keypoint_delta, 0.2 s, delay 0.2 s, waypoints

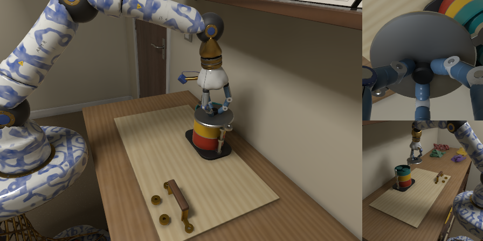R 125 352 613, 18 98 2, 60 -13 79, 21, tips 0 -18 146, 17 10 146, -15 9 147. Base. Camera 589, 3 54 84, 100 -5 0

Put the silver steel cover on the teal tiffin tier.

R514505594511498513493502491t500508496i491495495m510494495 B500500500
